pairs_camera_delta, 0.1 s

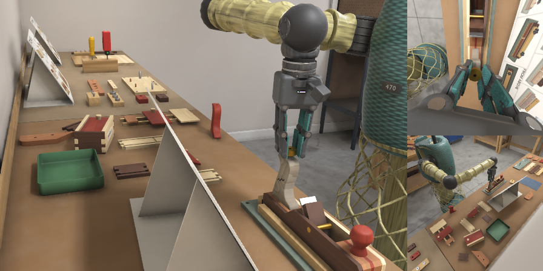R 175 20 826, -3 94 34, -99 1 -11, 23. Base. Camera 1324, 3 -94 -34

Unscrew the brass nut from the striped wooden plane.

position x=+1 y=-2 z=+0 grip=+15 | base forward=+0 left=+0 turn_left=+0.0
